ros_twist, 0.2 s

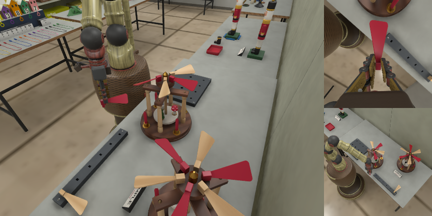R 234 -378 184, -3 -5 -100, 70 -71 2, 15. Base. Camera 814 -846 726, -38 65 -66, 87 48 -3

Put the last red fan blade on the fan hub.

twist: {linear: {x: -0.017, y: 0.198, z: 0.135}, angular: {x: 0.04, y: 0.00, z: 0.91}}
gripper: {position: 0.000}
cmd_vel: {linear: {x: 0.000, y: 0.000}, angular: {z: 0.00}}
